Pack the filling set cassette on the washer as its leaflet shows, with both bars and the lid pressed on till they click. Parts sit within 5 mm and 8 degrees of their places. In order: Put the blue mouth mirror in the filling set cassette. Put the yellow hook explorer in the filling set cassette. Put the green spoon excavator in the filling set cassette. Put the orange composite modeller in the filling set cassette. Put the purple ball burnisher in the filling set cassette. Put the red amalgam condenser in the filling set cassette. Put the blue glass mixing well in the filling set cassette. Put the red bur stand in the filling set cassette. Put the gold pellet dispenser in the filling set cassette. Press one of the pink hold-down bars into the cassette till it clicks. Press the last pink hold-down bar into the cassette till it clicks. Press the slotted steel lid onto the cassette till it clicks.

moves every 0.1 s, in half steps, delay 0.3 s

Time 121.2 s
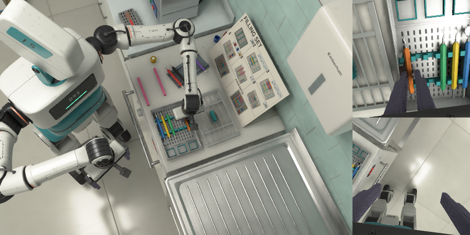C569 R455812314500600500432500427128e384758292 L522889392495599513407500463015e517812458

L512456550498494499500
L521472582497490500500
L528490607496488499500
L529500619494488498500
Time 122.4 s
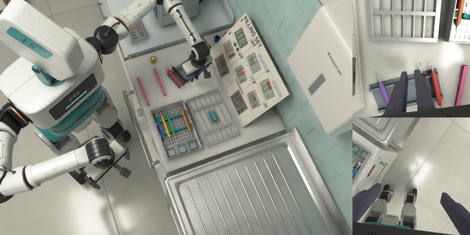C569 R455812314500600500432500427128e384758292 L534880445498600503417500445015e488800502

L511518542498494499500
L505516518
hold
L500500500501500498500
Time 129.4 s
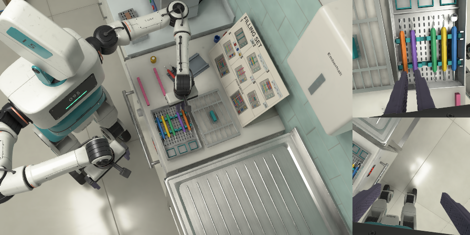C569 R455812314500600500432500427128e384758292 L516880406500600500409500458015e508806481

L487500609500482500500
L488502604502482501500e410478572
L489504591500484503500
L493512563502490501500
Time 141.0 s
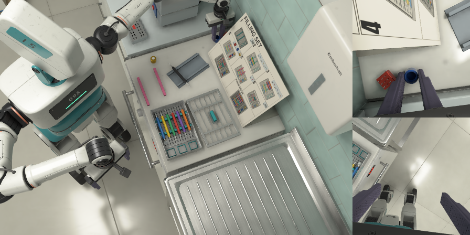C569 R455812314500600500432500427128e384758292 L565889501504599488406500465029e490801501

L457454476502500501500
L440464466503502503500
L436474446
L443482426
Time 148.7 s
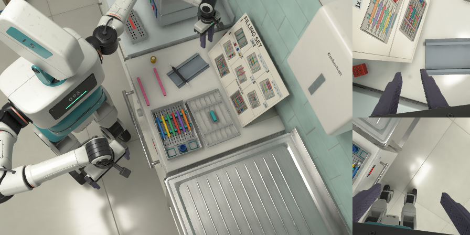C569 R455812314500600500432500427128e384758292 L553879490510599490431499427040e474800510

L579502535494492489500
L573506532494492489500
L547514528494494489500
L518522521494498489500
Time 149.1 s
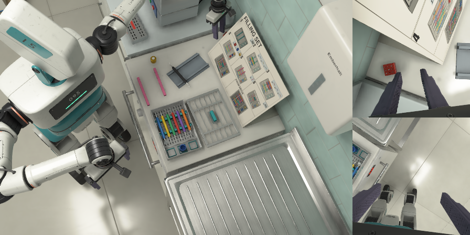C569 R455812314500600500432500427128e384758292 L570879501516598485436499423040e486802503

L502516513497498492500
hold
L501500498
hold
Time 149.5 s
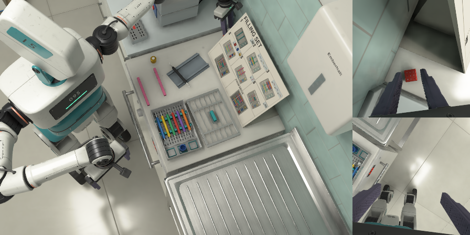C569 R455812314500600500432500427128e384758292 L577883507524595481438499421040e490803501

L501502498
L500514500
L500526500
L501530498
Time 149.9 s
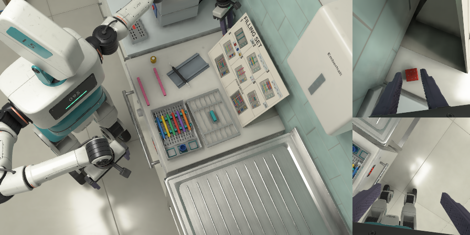C569 R455812314500600500432500427128e384758292 L578883507524595481439500421040e490803501

L501530498
L502526501
L500518503
L500510500
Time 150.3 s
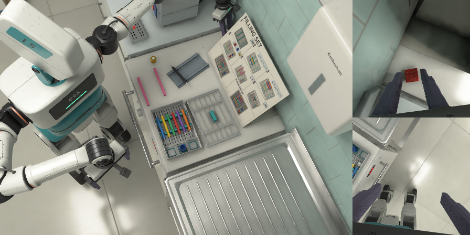C569 R455812314500600500432500427128e384758292 L578889507524595481439500421040e492804499

hold
hold
hold
L500500500500500500460
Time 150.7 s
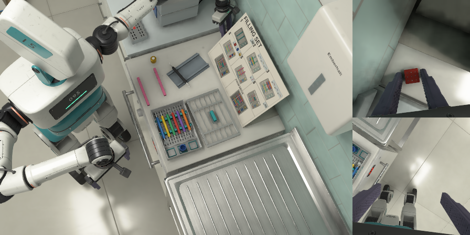C569 R455812314500600500432500427128e384758292 L578891507524595481439500421040e493804498

hold
hold
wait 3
L500490500
L500474500
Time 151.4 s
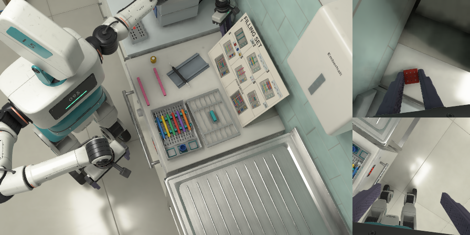C569 R455812314500600500432500427128e384758292 L578891507524595481439500421029e493804498

L497460492503500503500
L495452482506500508500
L478456473506502511500
L450470466506502511500
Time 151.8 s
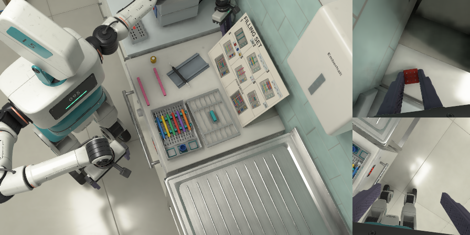C569 R455812314500600500432500427128e384758292 L578888507524595481439500421029e491803500

L431478466506502508500e440496544
L425480464506502508500e439498537
L424484457505502510500
L424488450503504508500
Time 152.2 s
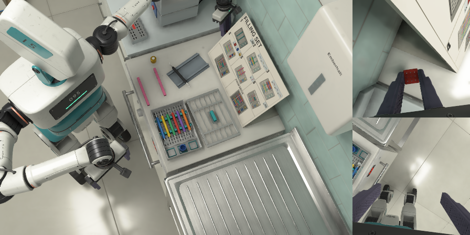C569 R455812314500600500432500427128e384758292 L570879500517598487438500422029e483802506

L427488438502506507500
L432490426500508506500
L439496412496510505500
L448500398495512503500e492500503
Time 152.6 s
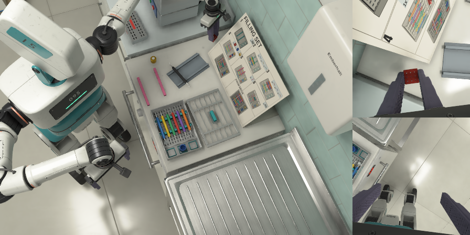C569 R455812314500600500432500427128e384758292 L554876490513599491436501423029e471799511

L456502389492512501500e504504498
L463502385490512499500e515508495
L464502383490514499500e525506490
L464502383491514498500e529502488
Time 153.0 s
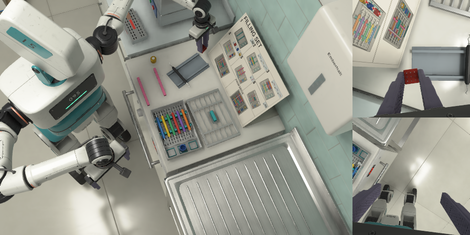C569 R455812314500600500432500427128e384758292 L541875467511599488430499429029e469799512

L463504385491512498500e534504485
L466502385490514499500e545508479
L466502385490514499500
L466502385491512498500
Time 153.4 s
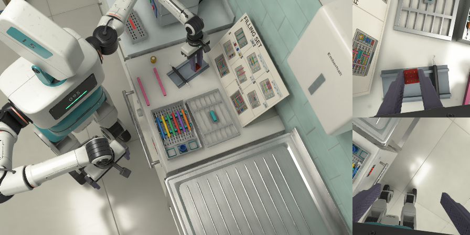C569 R455812314500600500432500427128e384758292 L533875442511598481423497436029e475800510

L466502385491512498500
L466502385490514499500
L466502385490514499500
L464500386490514499500
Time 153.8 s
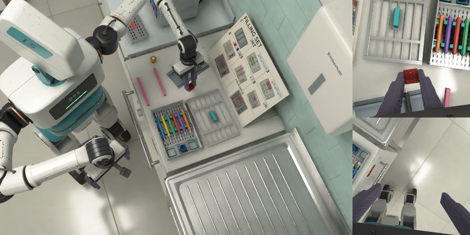C569 R455812314500600500432500427128e384758292 L526876416511596474417494444029e489801502

L464500386490514499500
L467502386490512499500e560510422
L467502386490512499500e555508410
L467500386490512499500
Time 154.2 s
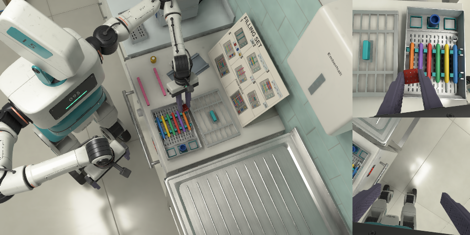C569 R455812314500600500432500427128e384758292 L520876394508594468412491452029e504804487

L467502389490512499500
L468506394490512499500
L473516418493510499500
L486524453496506499500
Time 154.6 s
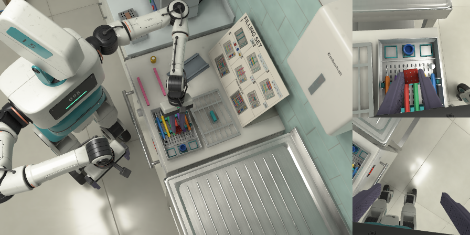C569 R455812314500600500432500427128e384758292 L512877365505592460408489463029e515807467

L495524482
hold
L500502500
hold
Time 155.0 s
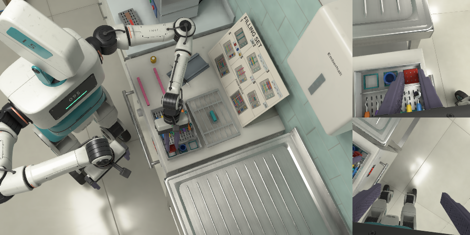C569 R455812314500600500432500427128e384758292 L508881353503590457406488468029e518810455

hold
L503514500
L504530501
L502534501497500500500e499506502
L500528500
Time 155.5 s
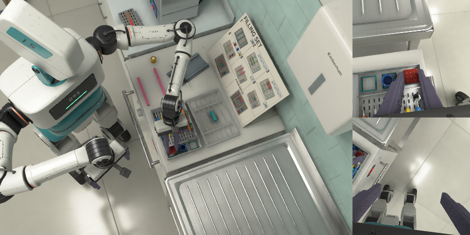C569 R455812314500600500432500427128e384758292 L508882353503590457406488468029e518811455

L503518503500500500500
L503508505
L502504504506500502500
L502508501513500503500
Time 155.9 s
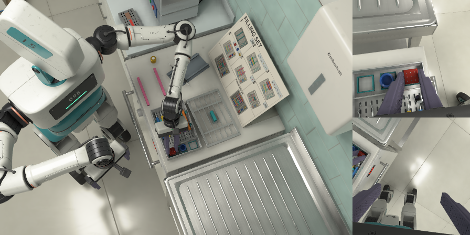C569 R455812314500600500432500427128e384758292 L508889353503590456406488468029e518812455

L503508497516502503500
L503506497514502505500
L501502498509500502500
hold
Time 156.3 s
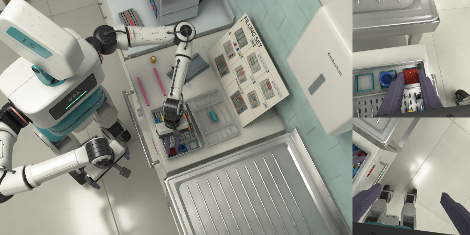C569 R455812314500600500432500427128e384758292 L508890353501592462406487467029e518812451

hold
L500502500500500500510
L500502500500500500504
hold
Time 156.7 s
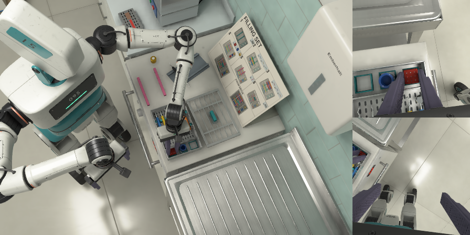C569 R455812314500600500432500427128e384758292 L508890353499594467406488467029e519812448

hold
hold
hold
L502498501
L500486506
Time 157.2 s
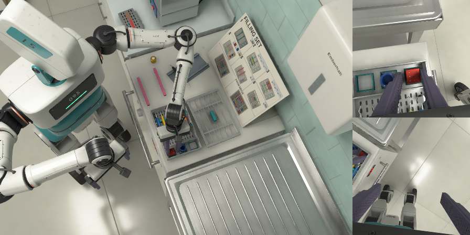C569 R455812314500600500432500427128e384758292 L508891353499594467406488467033e519812448

L501470508
L501454508
L500442506
L499432504
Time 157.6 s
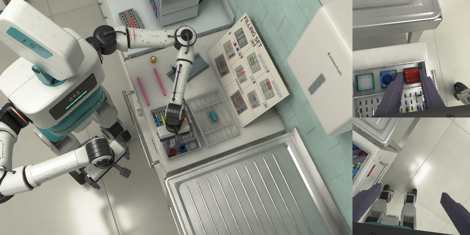C569 R455812314500600500432500427128e384758292 L508888354499594467406488467033e519811450

L500428503
L500442500
L500462500e501478498
L500480500
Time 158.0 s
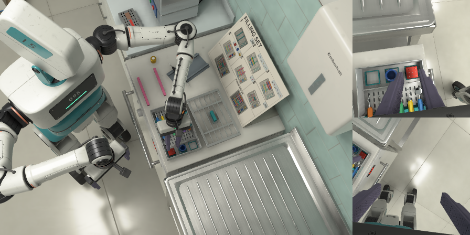C569 R455812314500600500432500427128e384758292 L509875355500594466406488467033e519806452

hold
hold
hold
B500500504
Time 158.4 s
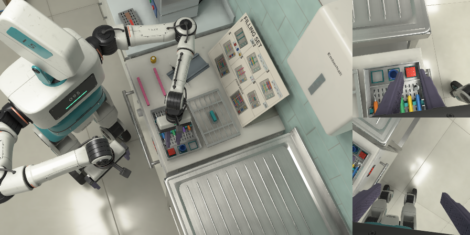C569 R455812314500600500432500427128e384758292 L508868355499594467406488467033e519803452

B500500516
B500500532
R503500503 B500500548
L503500503 B500500559
B500500565
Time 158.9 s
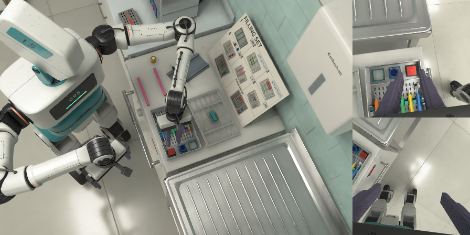C569 R458812315500600500434500425128e390758292 L510868359501594467408488464033e516803458

B500500566
B500500563
B500500555
B500500543
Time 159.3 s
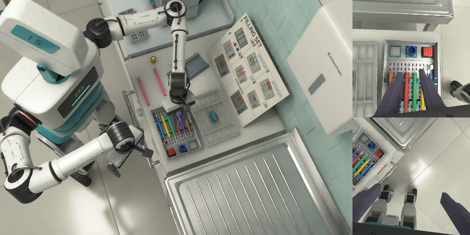C569 R473812329500600500449500414128e411758294 L517868381507594467416488448033e504803481

L498500499 B500500528
B500500512
R498500496 L500500497
L500500497
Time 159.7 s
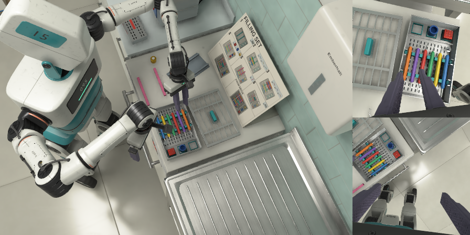C569 R484812344500600500464500407128e426758298 L518868402512594469425488435033e492803496

hold
hold
R488500489 L491504519502504501509
R474500475 L479508542506506502500
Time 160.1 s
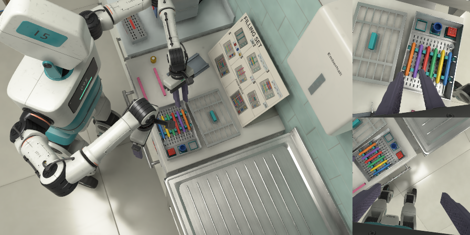C569 R484812343500600500464500407128e426758297 L518868402512594469425488434033e492803496

R459500462 L466512572510510504500
R450500454 L454516595513516503500
R447498448 L447518608514518505500
R446498447e441510458 L446520613517518505500
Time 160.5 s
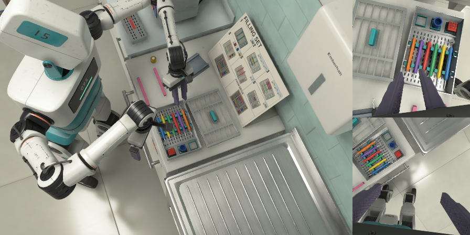C569 R480812340500600500464500407128e421759292 L515869408510595471423489437038e488803502

R446500447e440512463 L446520613517518505500
R446500450e444516467 L446520613517518505500
R458500460 L445520614519518503500
R473500473 L446520613517518502500
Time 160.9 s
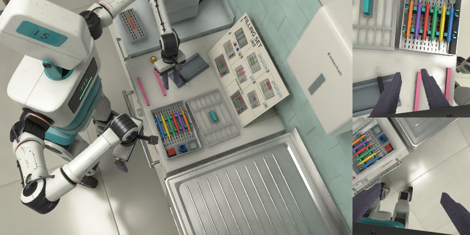C569 R469812328501600500464501407128e408762282 L504873432504598481416493446042e473803517

R485500487 L449522610517518502500
L453522602516516503500
L468524573511512502500
L481526539507506501500
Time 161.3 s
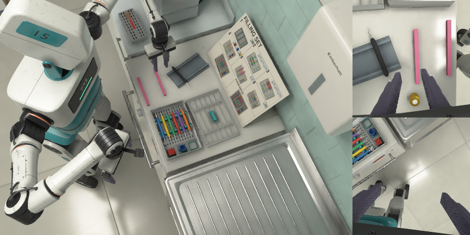C569 R460812320500600500464500407128e401765278 L490878459501600494409498459042e453803528

L491518516
hold
hold
hold
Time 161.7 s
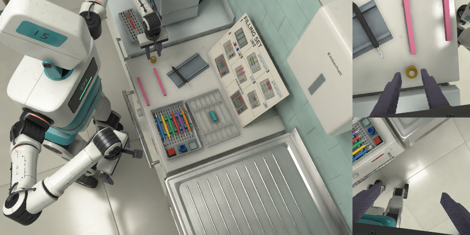C569 R460812320500600500464500407128e401765278 L485883470500600499406500465042e443801531

L502512501
L502524501
L502528501501502498500
L500528500
